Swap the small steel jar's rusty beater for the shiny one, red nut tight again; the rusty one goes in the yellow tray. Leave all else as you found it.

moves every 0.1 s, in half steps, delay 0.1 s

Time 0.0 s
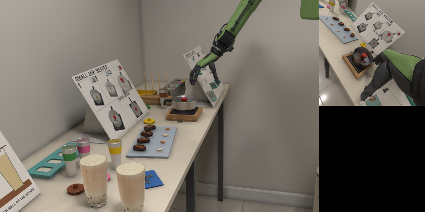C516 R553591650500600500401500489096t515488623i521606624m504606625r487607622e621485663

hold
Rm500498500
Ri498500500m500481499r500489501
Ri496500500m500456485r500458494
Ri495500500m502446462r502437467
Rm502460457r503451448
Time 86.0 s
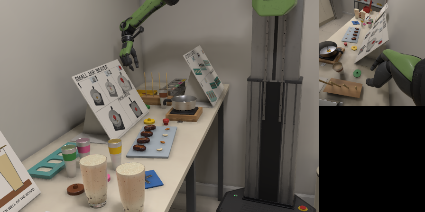C516 R467576692535594499456516412017t515524624i516569625m507544574r490540566e517488705

R535496440489466496500
R543504437487468495500
R548512428487472495500
R551518418489478496500
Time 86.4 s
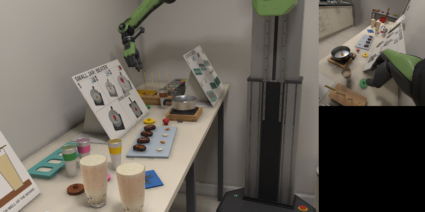C516 R477577677538592500481508402017t515524624i516569625m507544574r490540566e514485701

R544522409490492499500
R532520407494504500500
R520518416497512503500
R515516427499516504500
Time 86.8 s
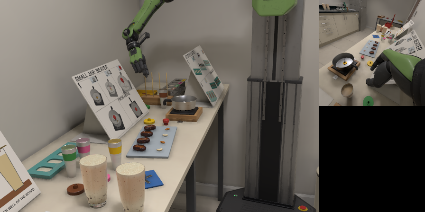C516 R484581660539592497484504401017t515524624i516569625m507544574r490540566e513484699

R511512443499514504500
R508506458499510502500
R503502478499506502500
R501500492
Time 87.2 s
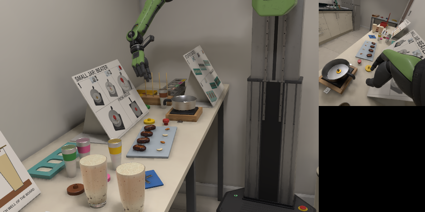C516 R486583649537593493475503403017t515524624i516569625m507544574r490540566e513484698

R501500498500502500500
hold
hold
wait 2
B502500504
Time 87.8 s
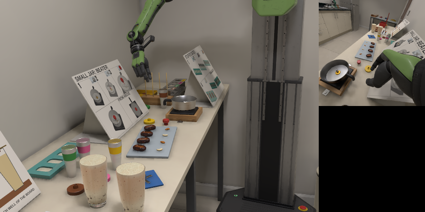C516 R486583649537593493474503404017t515524624i516569625m507544574r490540566e513484698

B508500513
B518500528
B527501543
B535502556
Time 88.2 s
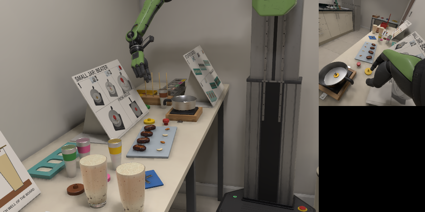C516 R485583641537593494477502403017t515524624i516569625m507544574r490540566e510484690

R500500487 B541502564
B545503570
B547503574
B548503575
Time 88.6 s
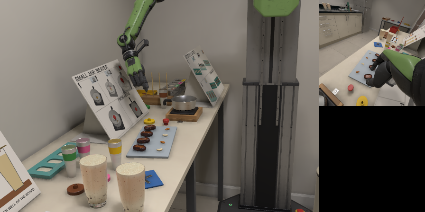C516 R485583597538593501496503400017t515524624i516569625m507544574r490540566e501484651

B547503571
B543503567
B537502558
B530502546
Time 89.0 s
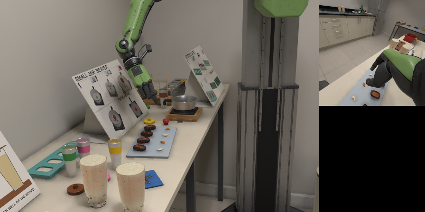C516 R496583547537593509517503402017t515524624i516569625m507544574r490540566e499484604

B522501533
R499498508 B512501518
B505501503
R497498509 B503500489
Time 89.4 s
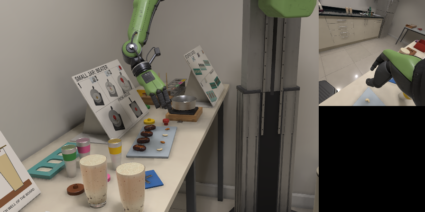C516 R505583524535593513528504404017t515524624i516569625m507544574r490540566e502483580

B506500476
R499500502 B511500464
B515500452
R499502497 B519500441
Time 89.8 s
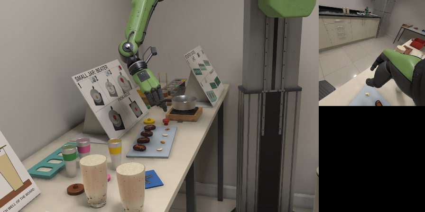C516 R500583530536593511522503402017t515524624i516569625m507544574r490540566e501484585

B521499432
B523499426
B524499422
B525499420
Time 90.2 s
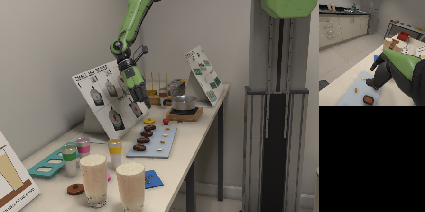C516 R486583546537593504503503400017t515524624i516569625m507544574r490540566e498484601

B524498419
R500500500 B524498421
B522499428
B520499436
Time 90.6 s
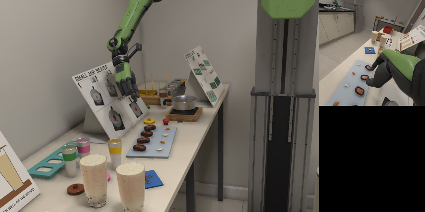C516 R475583570537593495480503402017t515524624i516569625m507544574r490540566e499484620

R501498498 B517499444
B514499455
B510499469
R503498499 B506500482
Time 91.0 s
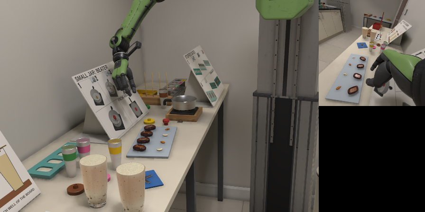C516 R470583589536593489463503407017t515524624i516569625m507544574r490540566e502484636

hold
R501498496
hold
hold
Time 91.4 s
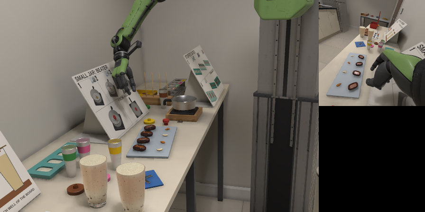C516 R470583592536593488461503408017t515524624i516569625m507544574r490540566e503484637

hold
hold
hold
R502502488496500505500
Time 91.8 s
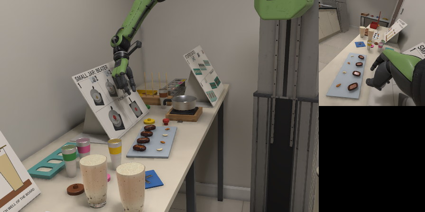C516 R469583591536593488461503408017t515524624i516569625m507544574r490540566e503484636

R504506476490502509500
R509508463487502514500
R512510451483502519500
R514512439480506523500
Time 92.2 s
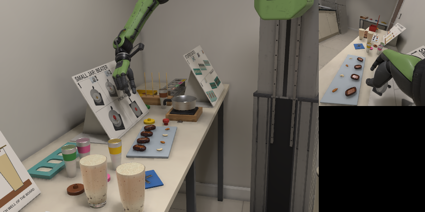C516 R470584586530594483461495408017t515524624i516569625m507544574r490540566e504486639

R518512430476510526500
R520514424476514526500
R520516424479518524500
R518516422482522521500
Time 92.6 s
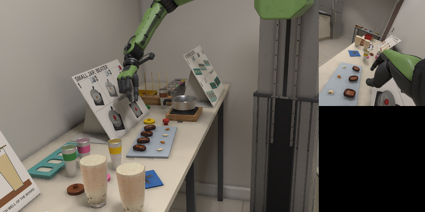C516 R473587571512593466458474413017t515524624i516569625m507544574r490540566e512498645

R515516420483526518500
R514518416485530514500
R513518412486532510500
R515518406490532505500
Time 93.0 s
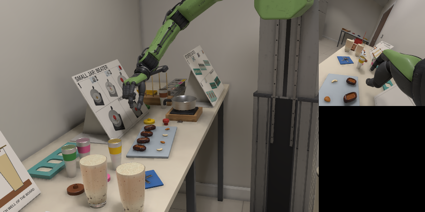C516 R476590554492589455447458427017t515524624i516569625m507544574r490540566e525519646

R516520398493532502500
R516520393498528499500
R514518393504524495500
R511516394511520491500
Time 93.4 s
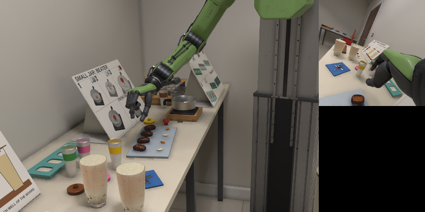C516 R479594531479586454432454444017t515524624i516569625m507544574r490540566e544548624

R507514393518514489500
R505512392525508489500
R505512392528502486500
R506516396530496485500
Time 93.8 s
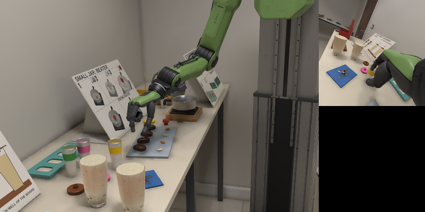C516 R481597511481592467424465445017t515524624i516569625m507544574r490540566e548556603

R506520403530490485500
R503530417529488484500
R503540431526486486500
R502544450520488490500
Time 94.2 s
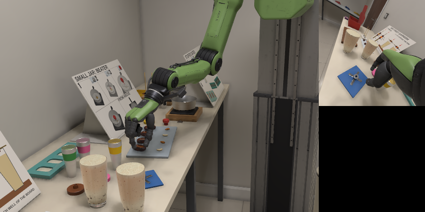C516 R482602491493599487425486436017t515524624i516569625m507544574r490540566e545554574

R500542468515490493500
R501536485510494495500
R503528492505496498500
R501516498
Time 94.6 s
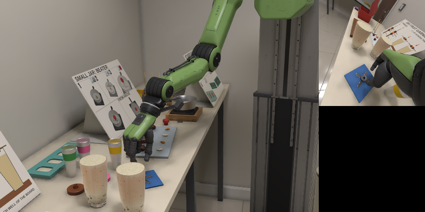C516 R483611484500600500429500429017t515524624i516569625m507544574r490540566e542548560

hold
hold
hold
R500516500t500498500i499502500
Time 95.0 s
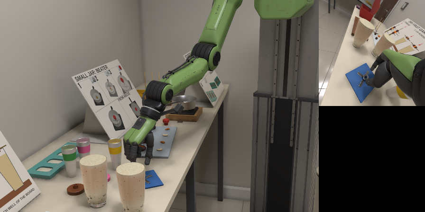C516 R483613484500600500430500429017t515524624i516569625m507544574r490540566e541547559

R501532498
R501536498
R501530498i500501500
R500522500499498502500
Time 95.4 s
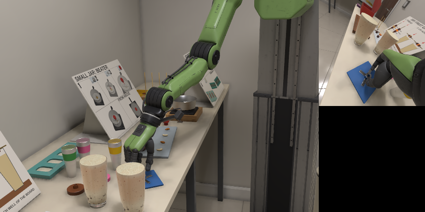C516 R483619483500600500430500429020t515523624i515571625m507544574r490540566e540546557

R500514500
R500506500500500500500
hold
hold
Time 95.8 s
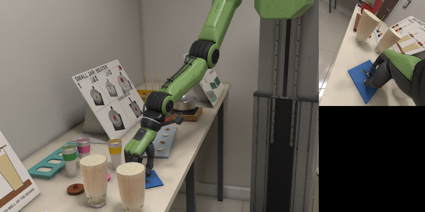C516 R483622483500600500431500428020t515523624i515571625m507544574r490540566e540545555

hold
Rt500505500i500495500
hold
Ri500495500
Rt500504500i500495500
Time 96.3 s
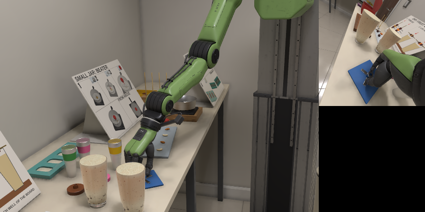C516 R483622483500600500430500428014t515527624i515567625m507544574r490540566e540545555

Ri500495500
Rt500504500i500495500
Rt500499500i500494500
Rt501503499i501496499
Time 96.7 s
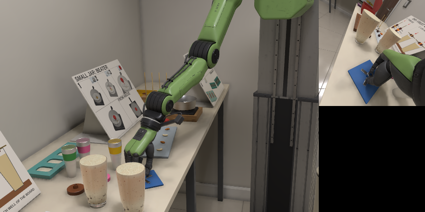C516 R483622483500600500430500428010t515529625i515563626m507544574r490540566e540545555

Rt501509498i501491497m500500498r500500498
Rt501516496i502488495m500500497r500500497
Ri502487496m500500497r500500497
Rt501516496i502487496m500500497r500500497
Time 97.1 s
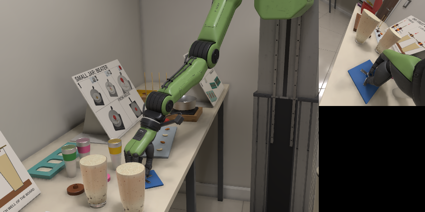C516 R483622483500600500430500428008t515529624i515561625m507544572r490541564e540545555

Rm500500497r500500497
Ri502486495m500500497r500500497
Rm500500497r500500497
R500494500
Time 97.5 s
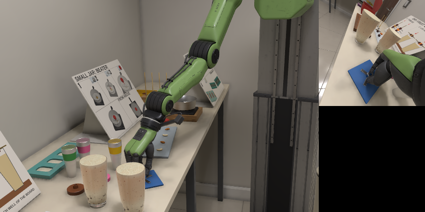C516 R483622483500600500430500428008t515530624i515561625m507544568r490541560e540545555

R502480501m500500497r500501497
R501464504500502500500
R503452510m500500497
R512448521500504500500r500501499
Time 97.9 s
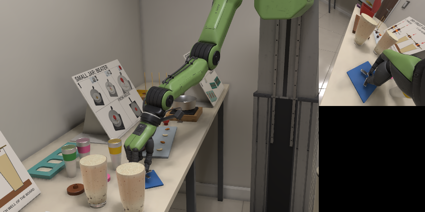C516 R483617484500600500430500429008t514530624i515561625m507544565r490542557e541546558

R523450538500506500500
R532452553500506500500
R539452564500506500500
R541452571500508500500
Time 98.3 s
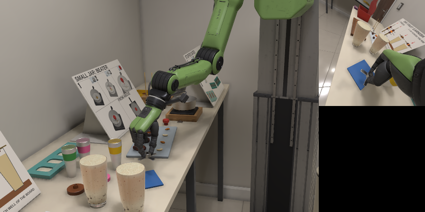C516 R488606493500600500427500431008t514530624i515561625m507544563r490542556e546553569

R544452576501508498500
R543456572501508498500
R539460564502506501500
R531468551502504501500
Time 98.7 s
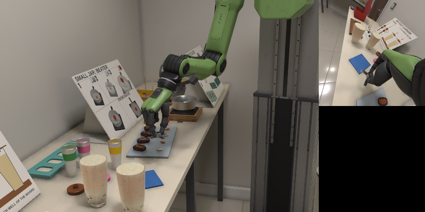C516 R497596509500600499424500436008t514530624i515561625m507544563r490542556e552558586

R523476538
R515486524500502500500
R507494511501502498500t503515495m499501499r500501499
hold
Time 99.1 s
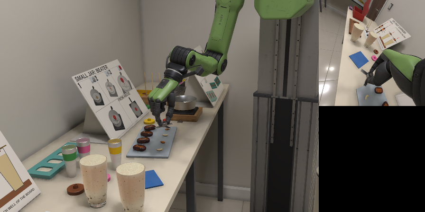C516 R501592516500600499422499437008t514530624i515561625m507544563r490542556e555559595

R501500498
hold
hold
B500500499
B500500494
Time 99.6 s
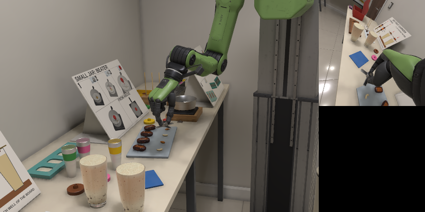C516 R501592516500600500422500437008t515530624i515561625m506545562r490543555e555559595

B500500485
B500500474
R499500502 B500500463
B500500453
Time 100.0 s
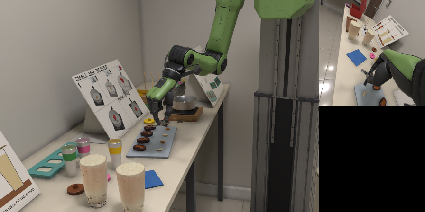C516 R499592521500600500420500440008t515530624i515561625m506545562r490543555e555559598

B500500444
R499498502 B500500437
B500500430
R499500502500500500500 B500500425
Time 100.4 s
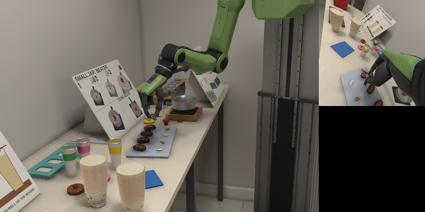C516 R490592541500600500411500454008t515530624i515561625m506545562r490543555e558559608

B500500421
B500500420
B500500419
B500500419
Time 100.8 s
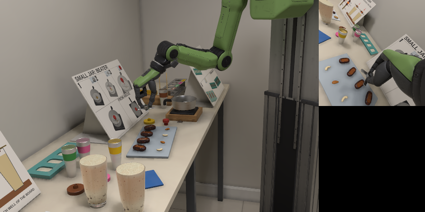C516 R484592572500600500403500476008t515530624i515561625m506545562r490543555e566559622

B501500421
B501500425
B500500431
B500500437
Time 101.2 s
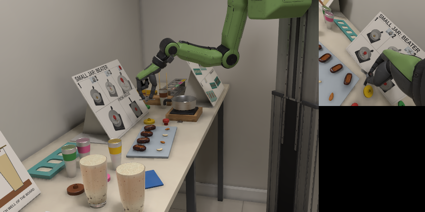C516 R486592607500600500400500501008t515530624i515561625m506545562r490543555e578559635

B500500445
R501498498 B500500454
B500500464
B500500474
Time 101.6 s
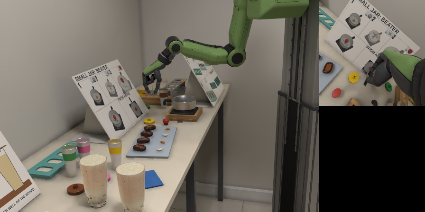C516 R491592626500600500401500515008t515530624i515561625m506545562r490543555e585559640

B500500485
R499500497
hold
hold
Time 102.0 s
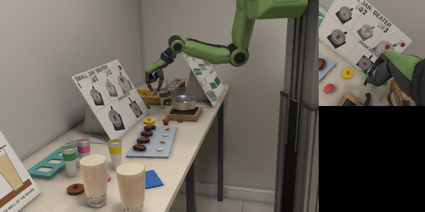C516 R493592632500600500402500520008t515530624i515561625m506545562r490543555e588559641

hold
hold
R516500501
R535502502499500502500
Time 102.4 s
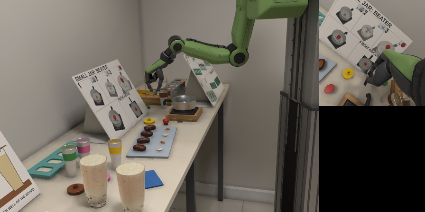C516 R493592632500600500402500520008t515530624i515561625m506545562r490543555e588559641

R556504504501500504500
R568502506
R580502506501498504500
R587504505499496504500
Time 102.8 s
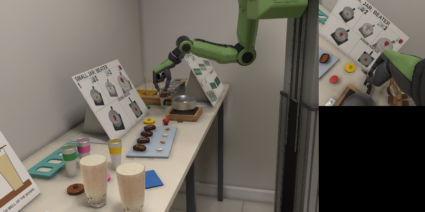C516 R503592633498600500402498520008t515530624i515561625m506545562r490543555e599559645

R590504508499496502500
R585506506500494500500
R562518504501496496500
R537532502501498492500
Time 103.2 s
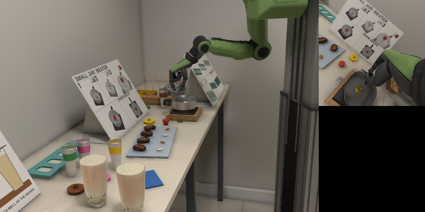C516 R521593635496600500401496517008t515530624i515561625m506545562r490543555e618554653

R515536501
R504532499
R501518498
R501506498500500500500
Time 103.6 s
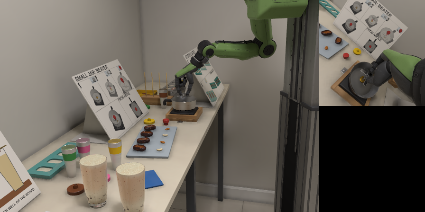C516 R526600635500600500401500516008t515530624i515561625m506545562r490543555e622552653

R500500500
hold
hold
R500504500
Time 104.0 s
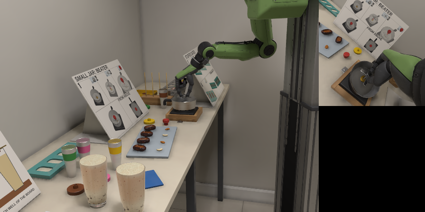C516 R526601635500600500401500515008t515530624i515561625m506545562r490543555e622553652

R500510500498502499500
R499512497498504499500
R499510497498504499500
R498510499
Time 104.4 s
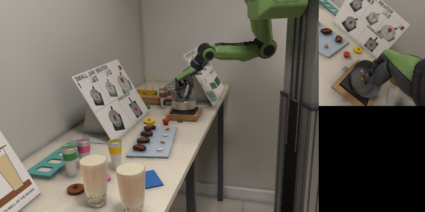C516 R526603635500600498402501517008t515530624i515561625m506545562r490543555e622553651

R498512499500500500500
R500512500
R500510500
R500510500500498500500
